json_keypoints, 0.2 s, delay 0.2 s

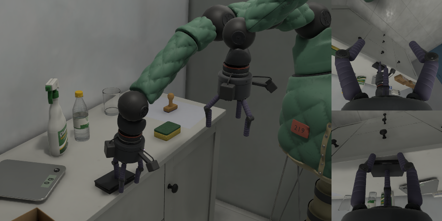R 719 -184 25, 5 -14 -99, 68 73 -7, 57. L 494 -18 209, 0 0 -100, 0 100 0, 102. Camera 1171 713 708, -50 -76 -42, -84 54 2
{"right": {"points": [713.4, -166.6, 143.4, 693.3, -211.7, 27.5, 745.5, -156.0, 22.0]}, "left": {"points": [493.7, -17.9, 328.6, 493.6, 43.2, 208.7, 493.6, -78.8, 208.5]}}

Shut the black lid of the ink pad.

{"right": {"points": [712.0, -166.2, 132.9, 691.6, -209.5, 16.8, 741.9, -155.5, 11.4]}, "left": {"points": [494.8, -17.8, 328.0, 494.7, 43.3, 208.0, 494.7, -78.7, 208.0]}}
